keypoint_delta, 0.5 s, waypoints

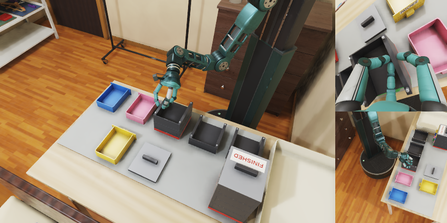R -7 780 715, -27 80 -53, -14 51 85, 16, tips 0 -12 151, 21 12 152, -10 6 149. Base. Camera 900, 1 76 66, 100 -1 0

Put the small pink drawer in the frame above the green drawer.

R493456513474505511481515555t500485501i503502500m488507503 B500500500
